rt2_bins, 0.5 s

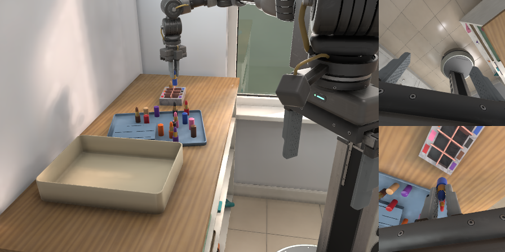R 302 -713 1015, 0 1 -100, -97 -23 0, 15. L 563 394 1259, 0 0 -100, 0 -100 0, 110. Base. Camera 868 657 1519, -37 -81 -46, -90 43 -3

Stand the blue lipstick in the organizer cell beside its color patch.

0 87 51 120 128 128 128 234 128 128 128 128 128 128 0 128 128 128
